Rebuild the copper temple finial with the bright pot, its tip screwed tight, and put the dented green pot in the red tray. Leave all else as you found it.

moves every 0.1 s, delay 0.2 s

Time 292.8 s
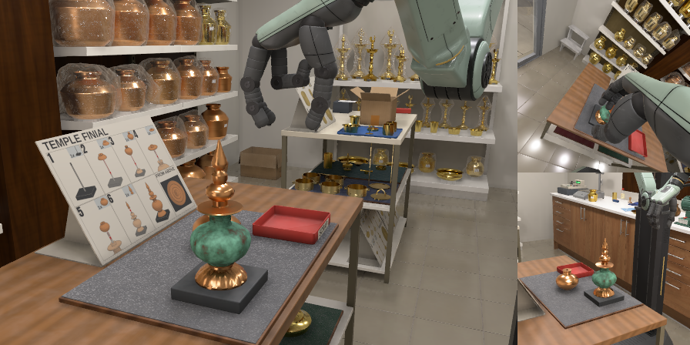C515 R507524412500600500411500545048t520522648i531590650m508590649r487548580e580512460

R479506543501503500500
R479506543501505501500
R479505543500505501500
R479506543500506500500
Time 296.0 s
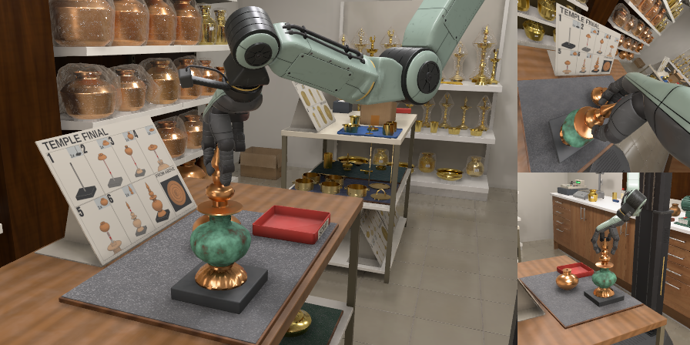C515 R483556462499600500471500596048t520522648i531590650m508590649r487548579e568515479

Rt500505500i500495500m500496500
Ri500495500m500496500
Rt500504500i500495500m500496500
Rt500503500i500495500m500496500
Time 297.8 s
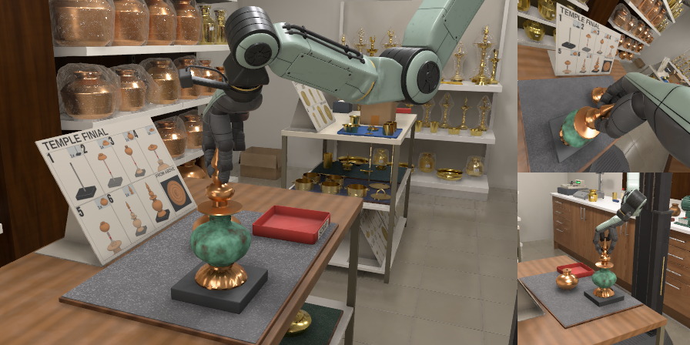C515 R483556462500600500466500594020t520537648i531577650m508575649r487548576e569516479

R500500500500460500500t502515496i499491497m500492497r500500497
R500501499500459501500t502517495i498490497m499491497r500501497
R500501499500460501500t502518495i498489497m499490496r500501497
R500500499500462500500r500501497
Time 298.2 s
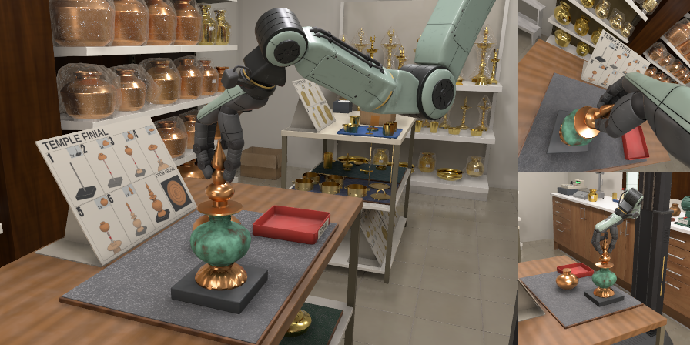C515 R483556462500600500419500559019t519538648i531577650m508575650r487549572e581525489

R500501498499464500500r500501497
R500501498499465501500
R500501498499465501500
R501501498500466500500m500491496r500502499
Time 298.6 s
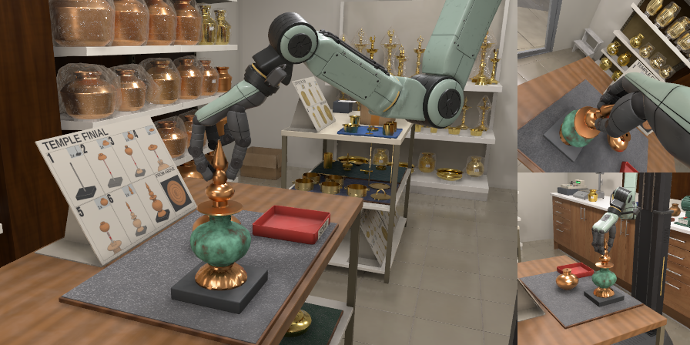C515 R483556462500600500400500506019t519538648i530577650m507575650r487550569e587529497

R501501498500466500500
R501501497499466500500
R501501497499466499500
R501501497500465499500
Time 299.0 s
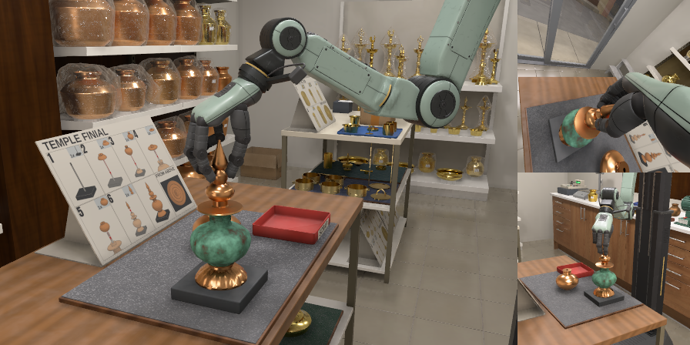C515 R483556462499600501411499455019t518538648i530577650m507575650r487552568e585529502

R502501497500464499500
R502501497499464499500
R502501498499462499500t505518494
R503501498500460499500
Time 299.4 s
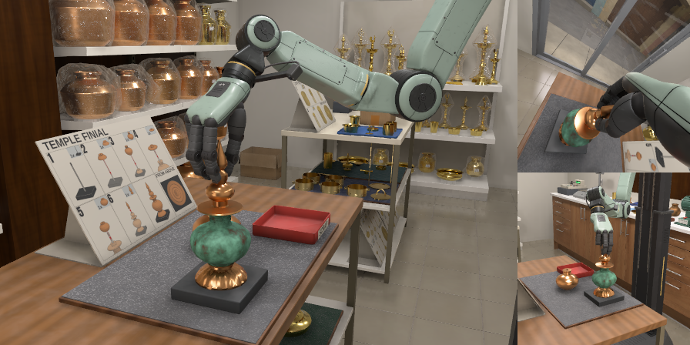C515 R482556462499600500447500415019t518537648i530576650m507574649r487552568e576525504

R503501498500459498500
R503501498500458498500
R504501498500457498500
R504501498501458499500
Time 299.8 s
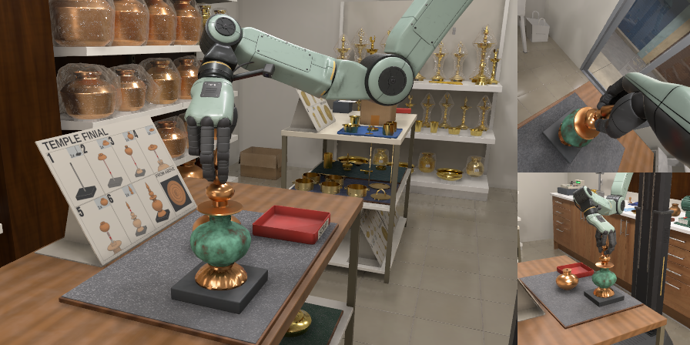C515 R482556462498600500506500400019t519536648i530576650m507573649r487552568e559516504

R504501499501460499500
R504501499501468498500
R504501499501484498500i499492497m500494497
hold
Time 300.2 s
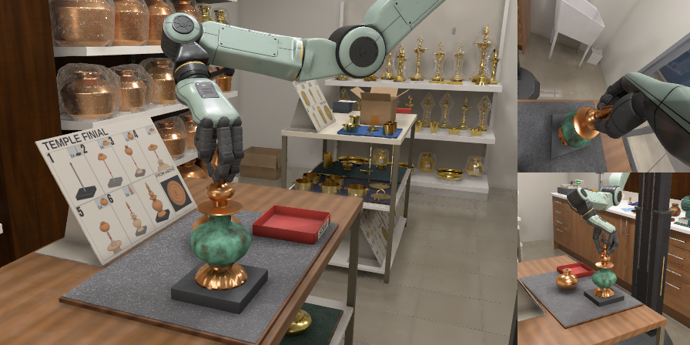C515 R482556462498600499560500420019t519536648i530576650m508573649r487552568e545502499

hold
R503500501t502516495i499494498m500496498
R501500501501502499500t501506499i500498500m500498500
R501500501501503499500t500499500i500499500m500499500
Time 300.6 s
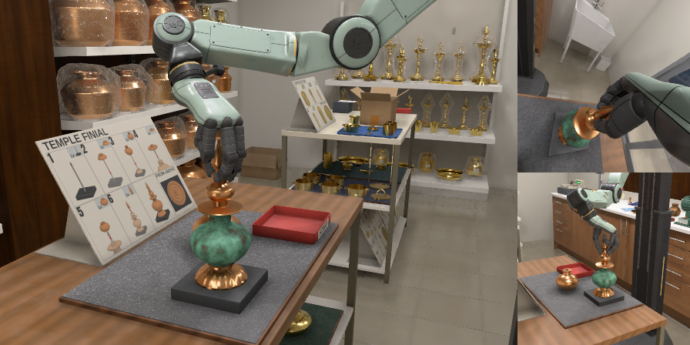C515 R482556462498600499563500422019t520536648i530576649m508573649r487552568e544501498

R502500501500505499500i500500499m500500499
R502500501500518499500t500499500i500500499m500500499
R501500501500532499500t501499500i500501500m500501500
R501500501500539499500t501498500i500503501m500503500
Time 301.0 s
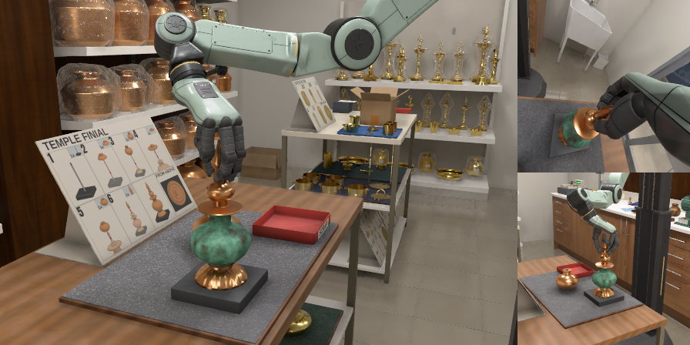C515 R482556462499600500551500414023t519533649i531577649m508574649r487552568e547504500

R502500501500541500500t501496500i500505501m500507501r500499503
R501500500500542500500t500497500r500498506
R501501500499542500500m500505501r500499506
R500501500499541500500i500501500r500499506
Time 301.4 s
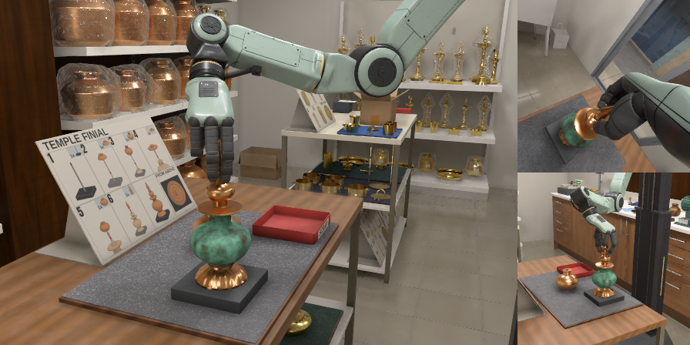C515 R482556462500600501492501400032t520530649i531581650m508580649r487551571e562518504

R500501500500539500500r500499506
R501500500500537501500r500498505
R501500500500536501500
R500500500500536500500
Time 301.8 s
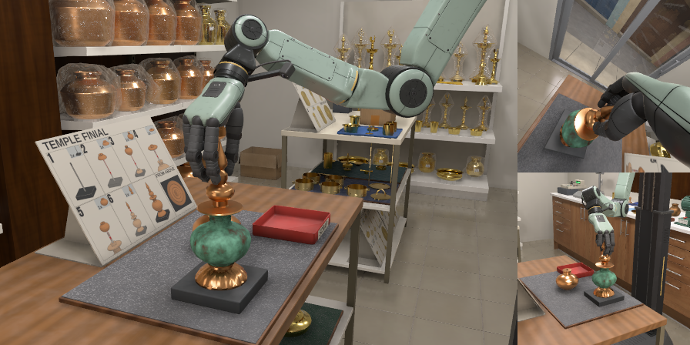C515 R482556462500600499437500422034t520530649i531582650m508582650r487549578e577526504

R500500500501535500500
R500501500501534500500
R500501500501534501500
R500500500501534501500
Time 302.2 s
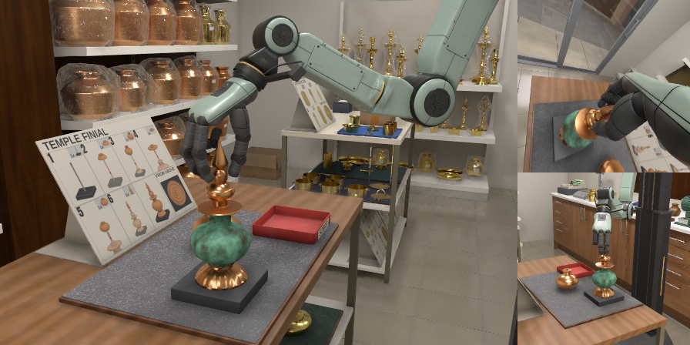C515 R482556462500600499406500465034t520529649i531582650m508582650r487548579e586529501

R500500500501533500500
R499500500501534500500
R499500499501536500500
R500500499500537500500
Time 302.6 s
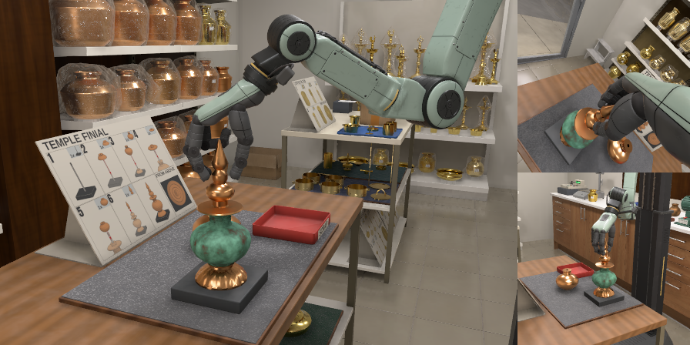C515 R482556462500600499401500516034t520529649i531582650m508582650r487548579e586529496

R500500500500538499500
R500500500501539499500
R499500500501540499500
R500500500501541499500
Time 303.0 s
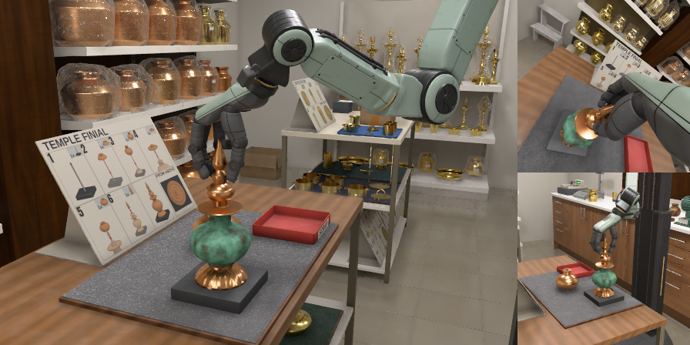C515 R482556462499600499426500568034t520529649i531582650m508582650r487548579e579524487

R500499500501539499500
R500498500501525499500
R500498500501509499500
hold
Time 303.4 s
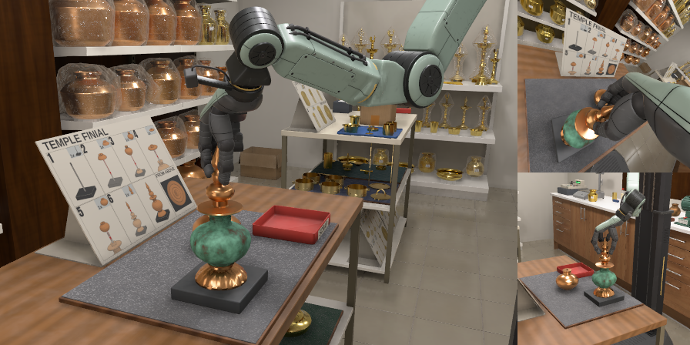C515 R482556462499600499470501595034t520529649i531582650m508582650r487548579e568515479

hold
Rt500501500i500498500m501499500
Rt500505500i500495500m501495500
Ri500495500
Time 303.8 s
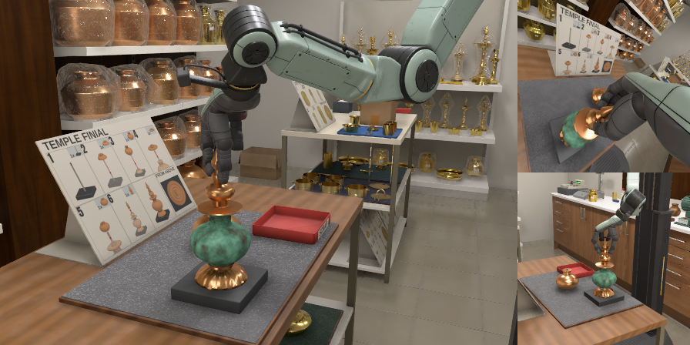C515 R482556462500600500471500596033t520530649i531582650m508582650r487548579e567515479

Rt500504500i500494500m500495500
Rt500504500i500494500m500495500
Rt500499500i500494500m500495500
Rt500501499i500498499m500499499
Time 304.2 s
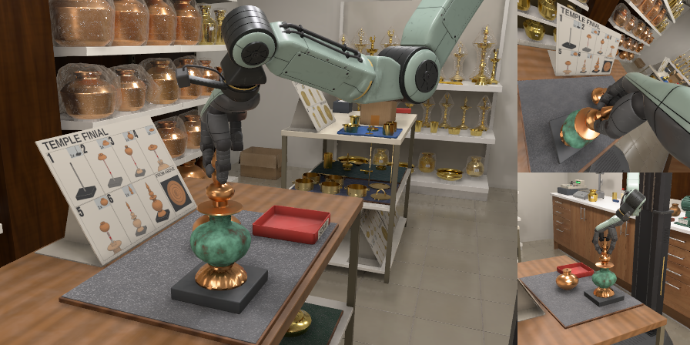C515 R482556462500600500471500596023t520534649i531575650m509576650r487548579e567515479

Rt500507498i499497498m499498498r500500499
Rt501513497i499496498m499496498r500500496
Rt501513497i499495498m499495498
R501499500500499500500i499494498r500500496
R500500501500485500500m500494498r500500497
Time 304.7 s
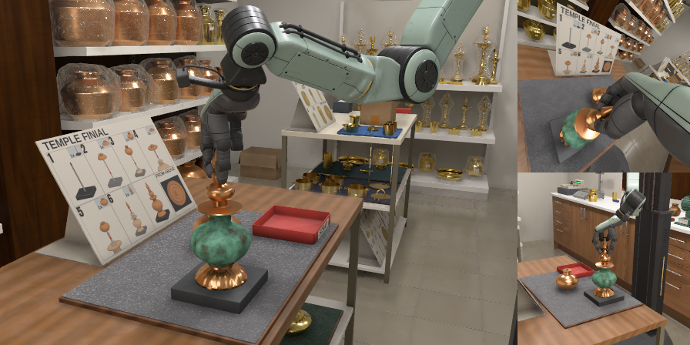C515 R482556462500600500471500596020t520536648i531574650m508575650r487548577e567515479

R500500501500468500500i499493498r500500497
R501499501500461501500r500501497
R500500501500459501500
R500500500500459501500t499511497m500495498r500501497
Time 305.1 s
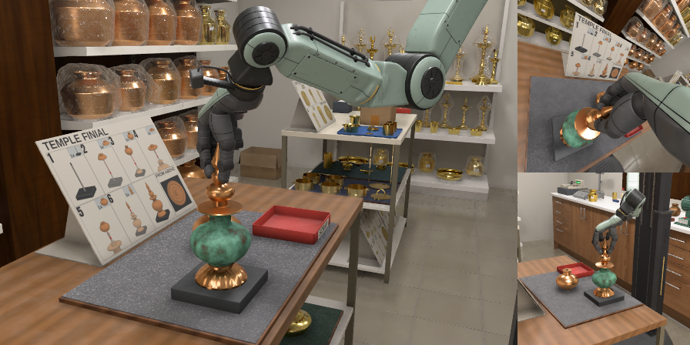C515 R482556462500600500443500582020t520536648i531574650m508575649r487548573e576522484

R500500500500461501500
R500500500500463500500r500501497
R500500501499463500500
R500500501499464501500
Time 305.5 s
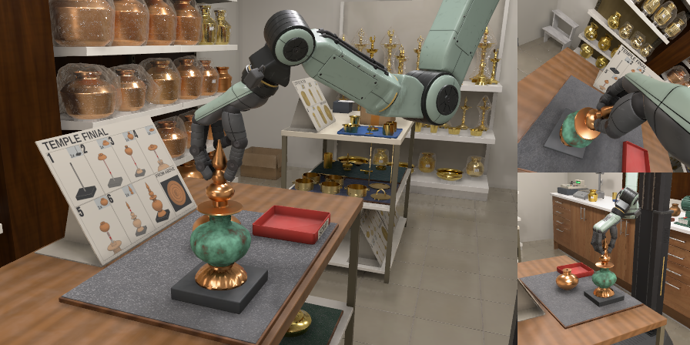C515 R482556462500600501406500534019t520536648i531574650m508575649r487550569e585528494

R500500501499466501500r500501499
R500500500499466500500
R499500500499466500500
R499500501499466500500
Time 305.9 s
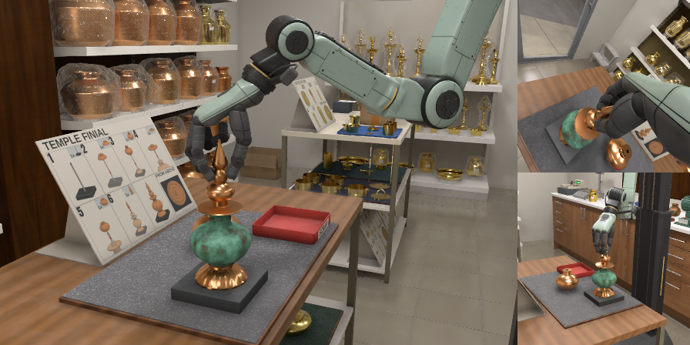C515 R482556462500600500402500481019t520536648i531574650m508575649r487551567e586530500

R500500501500466500500
R500500500500465500500
R499500500499464500500
R499500501499463499500
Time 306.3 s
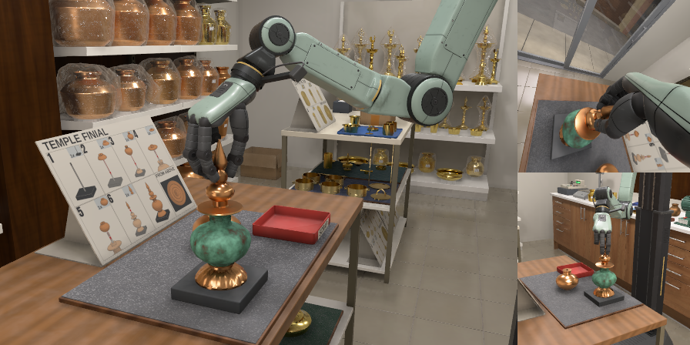C515 R482556462499600501424500434019t520536648i531574650m508575649r487551567e580527503

R499500501500461499500
R499500500500460499500
R499500500500459499500
R499500500500458499500
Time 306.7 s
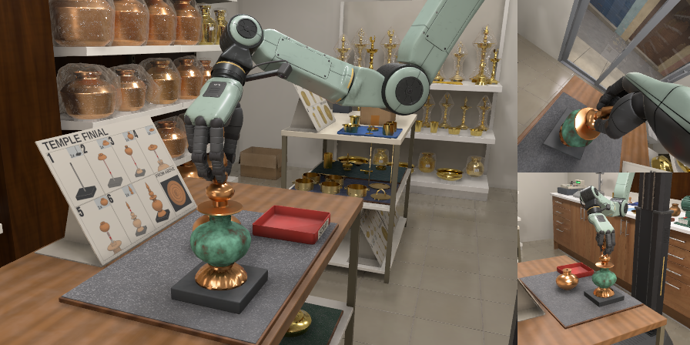C515 R482556462499600501473500404019t520536648i531574650m508574649r487551567e566520504

R499500500500458499500
R499500500500459499500
R499500500500461500500
R500500500500474500500
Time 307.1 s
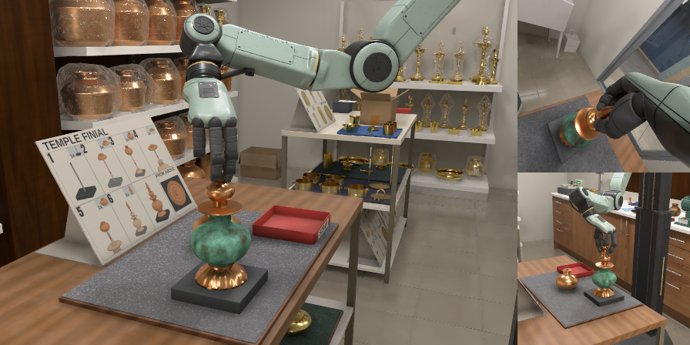C515 R482556462499600500536500407019t520536648i531574650m508574649r487551567e549506501

hold
hold
Rt500510498i499495499m500496499
R499500500500502499500t500504499i500498499m500498499
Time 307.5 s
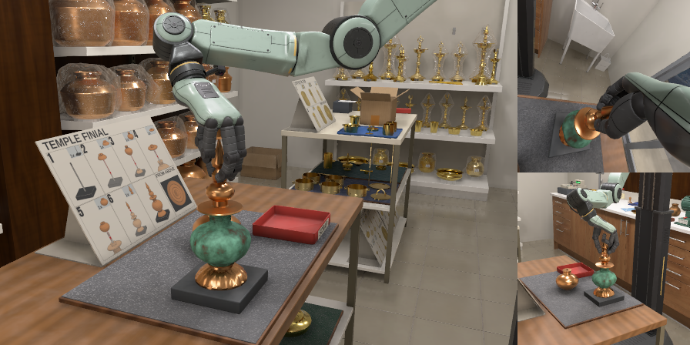C515 R482556462499600499562500422019t520536648i531574650m508574649r487551567e544501498

R499500500500503499500t500499500i500501500m500500499
R500500500500505500500m500501500
R500500500500517501500t500499500
R500500500500531500500t500499500i500501500m500501500
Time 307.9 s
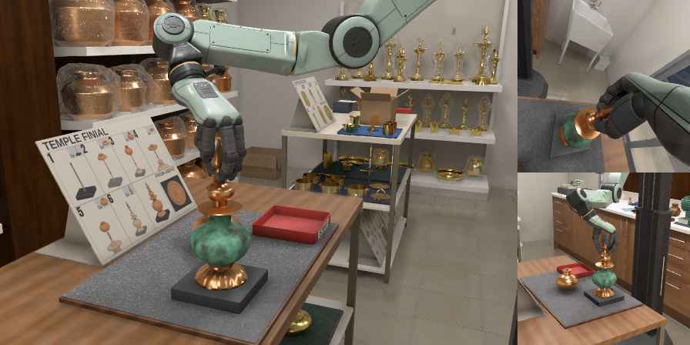C515 R482556462500600500560500420022t520534648i531575650m508576649r487551567e545501499

R500500500500538500500t500498500i500502500m500502500
R500500500500541500500t500495500i500506500m500506500r500499502
R501500500499542500500i499507500r500499506
R501500500499541501500t500498500i499504500r500497508
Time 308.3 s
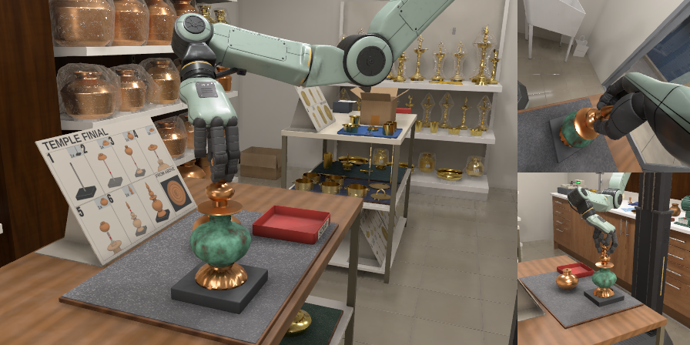C515 R482556462500600501516501401026t520532648i531577650m508577649r487551567e558514503

R501501500500540501500i500501500r500498508
R500501500500539500500m500501500r500499506
R500500500500537500500r500500504
R500500500500536501500
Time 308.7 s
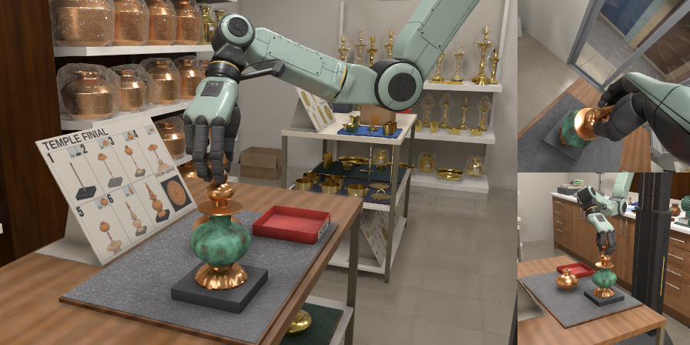C515 R482556462500600500455500411034t519529648i531582650m508582649r487548576e574525504

R500501500500535501500
R501501500500535501500
R501500500501534500500
R500500500501534500500
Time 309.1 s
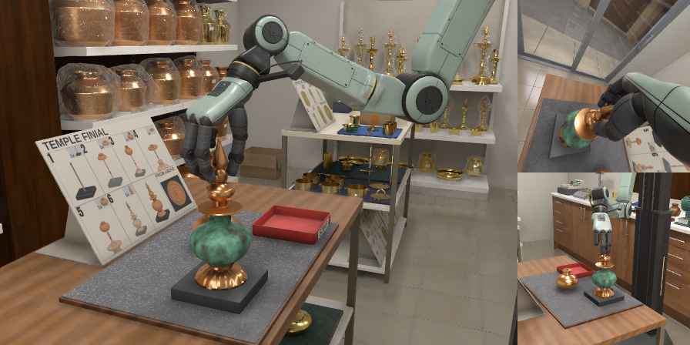C515 R482556462500600499415500448034t519529648i531582650m508583650r487548579e584529502

R499501500501535500500
R500501499501535500500
R500500499501535500500
R500500500501535500500
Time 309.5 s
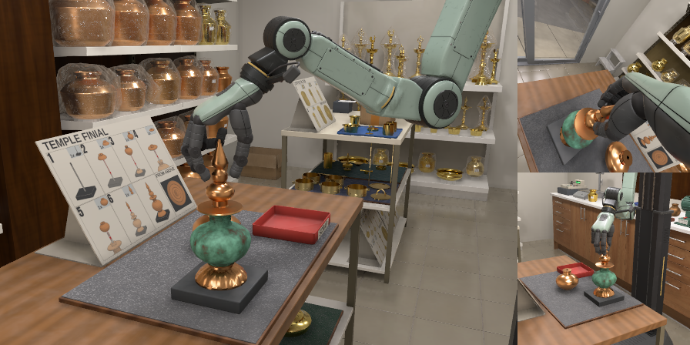C515 R482556462500600499400500498034t519529648i531582650m508583650r487548579e587529497

R500500500501536500500
R500500499501537499500
R500500499501539499500
R499500500501541499500
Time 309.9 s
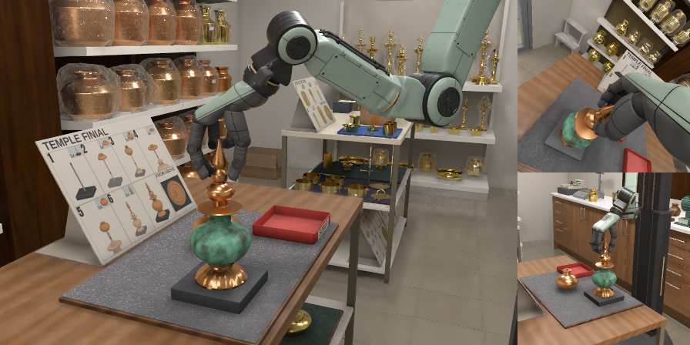C515 R482556462499600498414500551034t519529648i531582650m508583650r487548579e581526489

R500500500501541499500
R500499500501536499500
R500499500501521499500
hold
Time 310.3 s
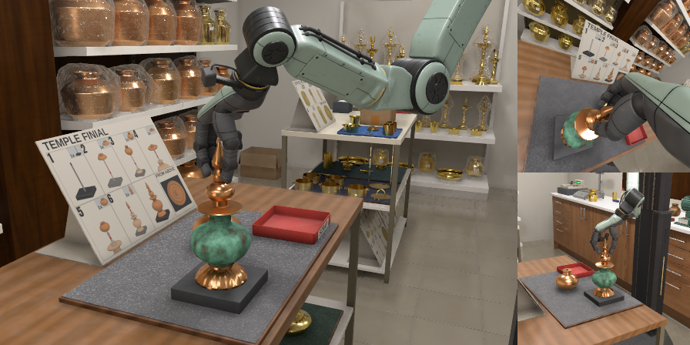C515 R482556462499600499459501591034t519529648i531582650m508583650r487548579e569517480

R501499500501500499500
hold
Rt500502500i500498500m500498500
Rt500504500i500495500m500496500
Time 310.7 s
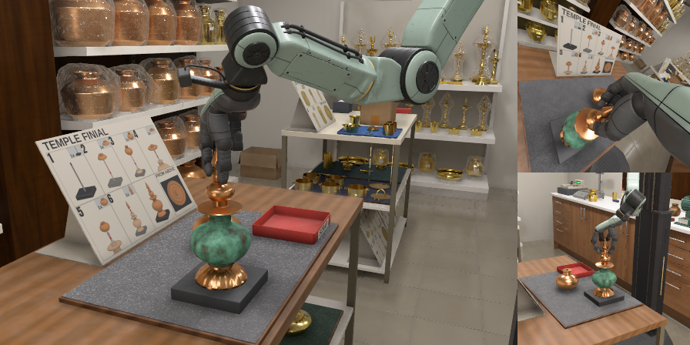C515 R482556462499600500470500595034t519529648i531582650m508583650r487548579e568515479

Rm500496500
Rt500504500i500495500m500496500
Rt500503500i500495500m500496500
Rt500499500i500495500m500496500
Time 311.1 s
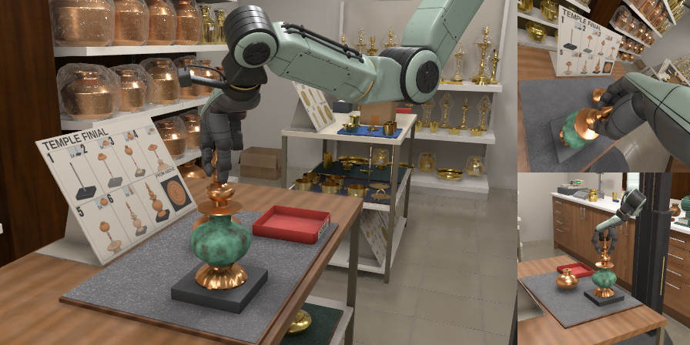C515 R482556462500600500469500595026t520533648i531578650m508579650r487548579e568515479

Ri499500500m500496500
Rt500503499i499498499m500499499
Rt500509499i499496499m500498499r500500498
R501500500t501511498i499495498m500497498r500500496
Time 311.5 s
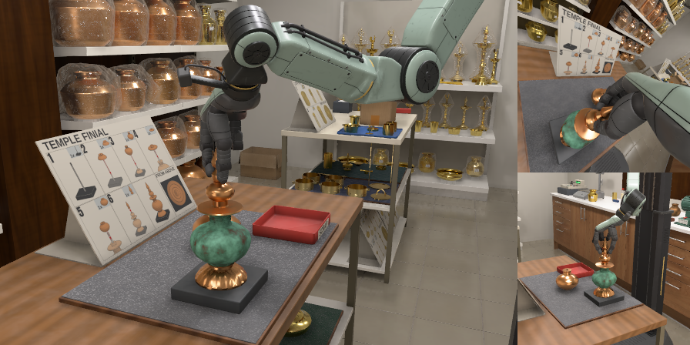C515 R482556462500600500469500595024t520533648i531575650m508575650r487548579e568515479

R501500500500495500500t500508499
R500500501500479500500t500508498i499494498m500495498r500500496
R500500501500465500500t500509498r500500497
R501500501500460500500t500511498i500493499r500500497
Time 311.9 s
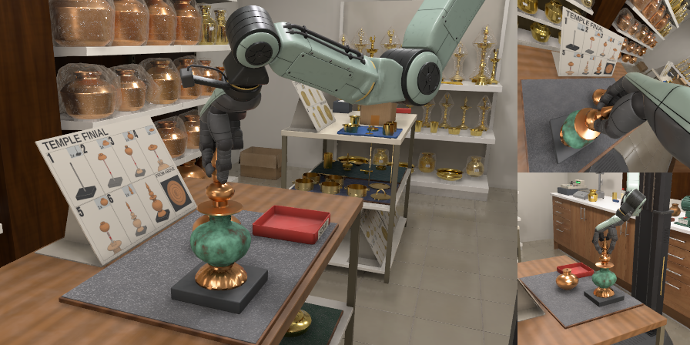C515 R482556462500600500456500590021t520535649i530575649m508575649r487548575e571518481

R501500501500459501500t500512497m500495499r500501497
R500501501500460501500t500512497i499493498r500501497
R500501501500461500500r500501497
R500501501500463500500r500501497
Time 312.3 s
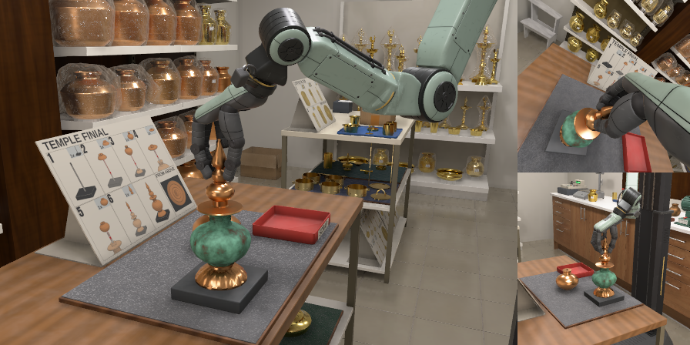C515 R482556462500600500416500554021t520535649i531574650m508575650r487549571e580525488

R500501501499464501500
R500500501499465501500
R500501501499466500500r500502499
R500501501499466500500
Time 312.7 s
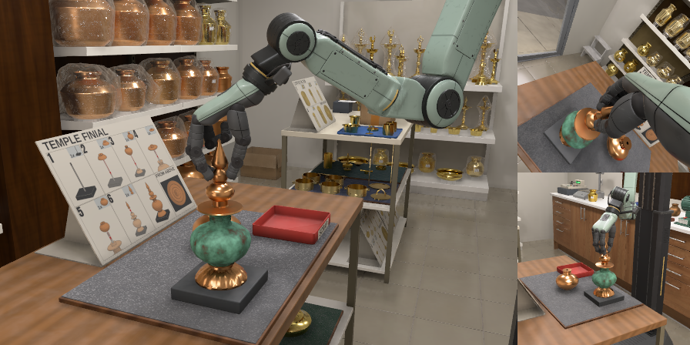C515 R482556462500600500400500494021t520535649i531574650m508575650r487550568e587529498

R500500501500466500500
R499501501500465500500
R499501501499465500500
R499501501499464500500
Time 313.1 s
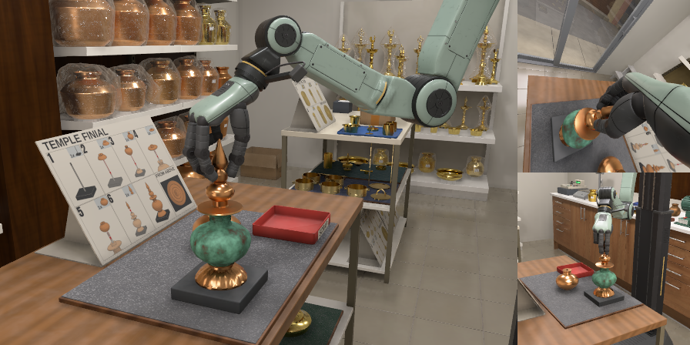C515 R482556462499600501417500445021t521535649i531574650m508575650r487552567e583529502

R499501501500463499500
R499501501500462499500
R499501500500460499500
R499501500500459499500
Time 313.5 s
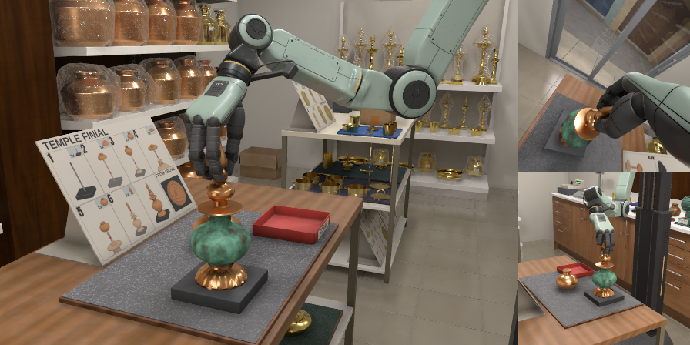C515 R482556462499600501459500409021t521535649i531574650m508575650r487552567e572523504

R499501500500459499500
R499501500500459499500
R499501500500459499500
R499500500500469499500t498512496
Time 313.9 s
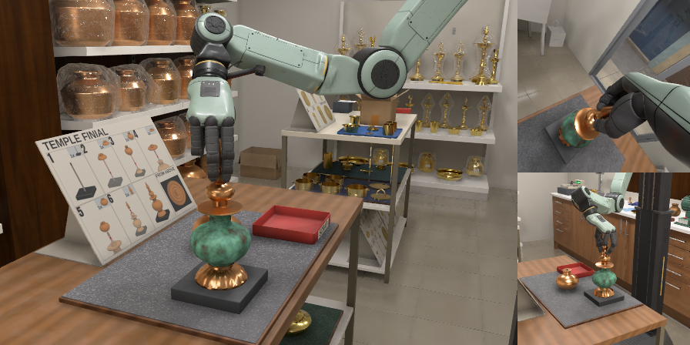C515 R482556462499600500513500401021t521535649i531574650m508575650r487552567e559516503

R499500500500485499500
hold
hold
R499500500500502500500t499509498i499495499m500496499
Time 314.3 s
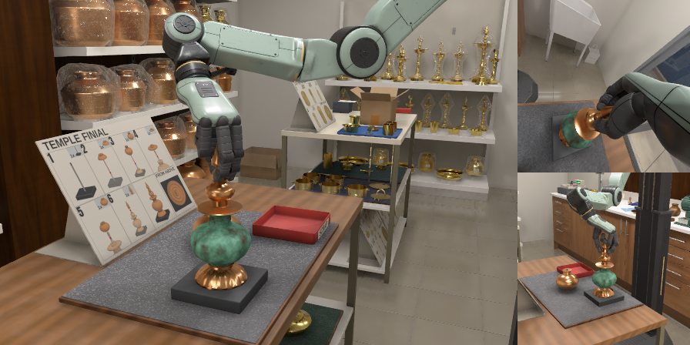C515 R482556462500600500548500412021t520535648i531574650m508575650r487552567e548505500

Rt500503500i500498500m500499500
R499500500500502500500t501500500i500501500m500500499
R499500500500505500500t500499500m500501500
R500500500500519500500i500501500
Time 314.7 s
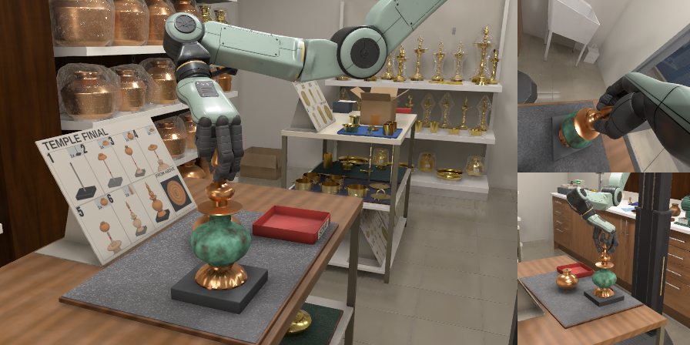C515 R482556462500600499545500411022t521534649i531575650m508576650r487552567e548506501

R500500500500534500500t500499500i500501500m500501500
R501500501500540500500t500497500i500503500m500503500
R501500501500541500500t500495500i499507500m500506500r500498503
R501501500500541500500t499497500i499507499r500497507
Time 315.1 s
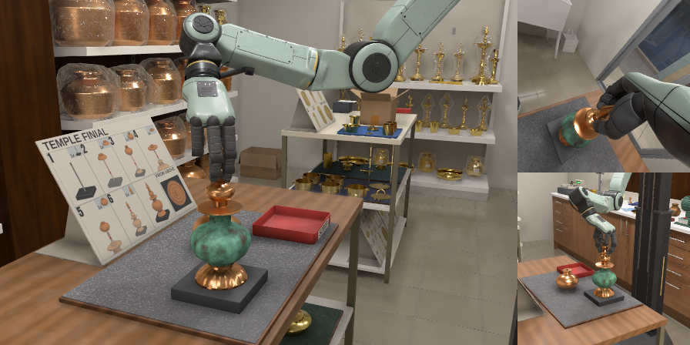C515 R482556462500600500504500400026t521532649i531577650m508577650r487552567e559515504

R501501499499540500500i500504500r500497508
R500501499500539501500t499501500i500501500r500498507
R500500500500538501500i500499500r500500505
R501500500500536501500r500500504
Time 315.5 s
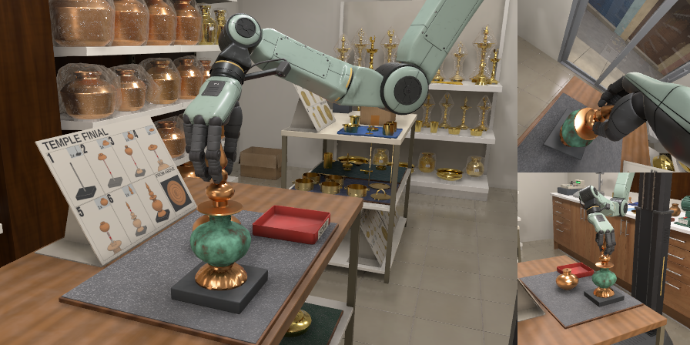C515 R482556462500600500445500417035t520529649i531584650m508582650r487548576e575525504

R501500500500535500500
R500500499500534500500
R500501499501534500500
R500501499501534500500
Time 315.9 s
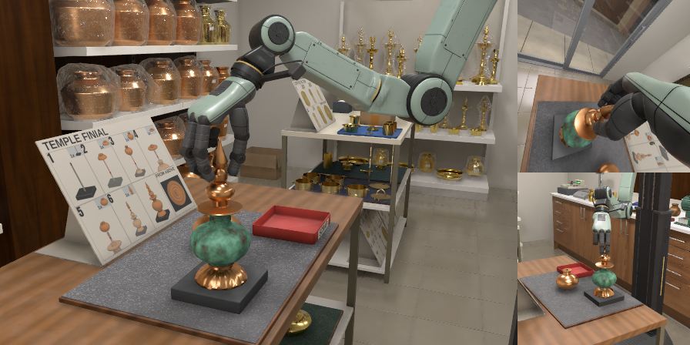C515 R482556462500600499410500457034t519530649i531583650m508582650r487548580e585529502

R500500500501534501500
R500500500501535501500
R500500499501535500500
R500500499501535499500
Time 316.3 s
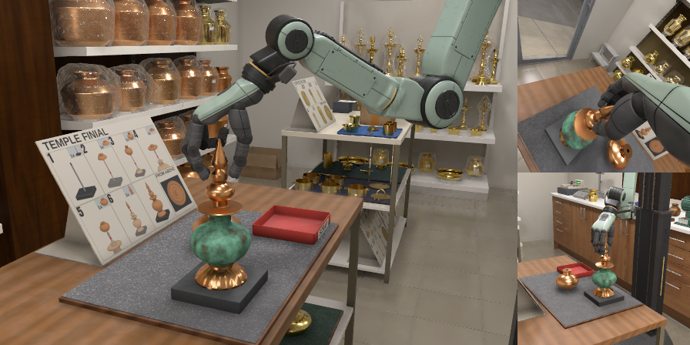C515 R482556462499600499400499509034t519530649i531583650m508582650r487548580e587529497

R500501500501537499500
R500500499501539500500
R500500499501540499500
R500500500501540499500
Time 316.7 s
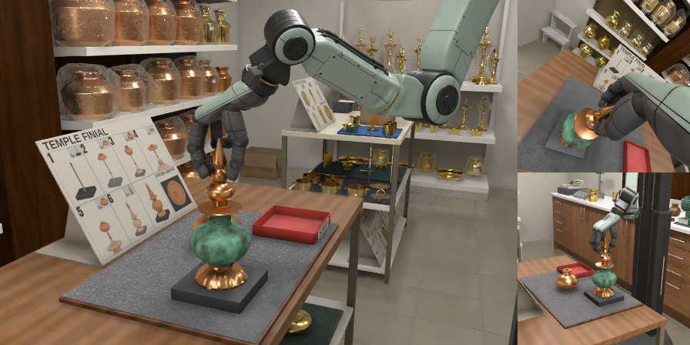C515 R482556462499600499421500561034t519530649i531583650m508582650r487548580e580525489

R500500500501541499500
R500499499501532499500
R500498500501515499500
hold
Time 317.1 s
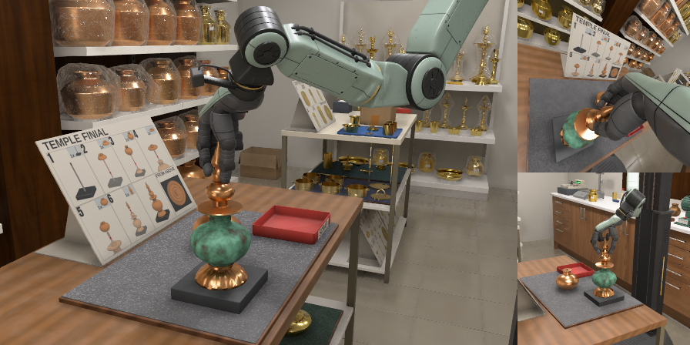C515 R482556462499600500467500594034t519530649i531583650m508582650r487548580e569516479

hold
hold
Rt500503500i500497500m500496500
Rt500505500i500496500m500495500
